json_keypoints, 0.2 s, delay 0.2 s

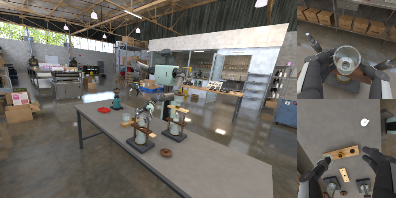R 563 -83 292, 3 -1 -100, -97 23 -3, 82, tips 0 -50 145, 23 48 147, 0 49 147, -23 101 131. L 875 359 237, 81 14 -57, 18 -98 1, 51, tips 0 35 144, 23 -30 146, 0 -34 147, -23 -32 146. Base. Camera 1544 980 640, -74 -63 -25, -66 75 7
{"right": {"points": [559.5, -81.9, 412.1, 612.1, -94.7, 293.5, 513.1, -71.6, 290.7], "thumb": [0.0, -50.4, 145.0], "index": [23.0, 48.5, 146.5], "middle": [0.0, 49.1, 146.8], "ring": [-23.0, 100.9, 130.7]}, "left": {"points": [778.2, 341.9, 305.7, 881.7, 324.2, 237.6, 868.7, 394.4, 236.8], "thumb": [0.0, 35.3, 144.4], "index": [23.0, -30.3, 146.2], "middle": [0.0, -33.8, 146.7], "ring": [-23.0, -32.4, 146.5]}, "base": [0.0, 0.0, 0.000]}

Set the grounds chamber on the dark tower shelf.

{"right": {"points": [559.6, -82.1, 412.1, 612.6, -95.0, 293.5, 512.9, -71.6, 290.7], "thumb": [0.0, -51.3, 144.8], "index": [23.0, 48.2, 146.4], "middle": [0.0, 49.6, 146.8], "ring": [-23.0, 103.2, 128.5]}, "left": {"points": [780.7, 339.1, 303.4, 882.1, 329.3, 234.0, 871.7, 385.2, 234.2], "thumb": [0.0, 11.2, 138.3], "index": [23.0, -18.6, 144.0], "middle": [0.0, -17.8, 143.7], "ring": [-23.0, -18.4, 143.5]}}
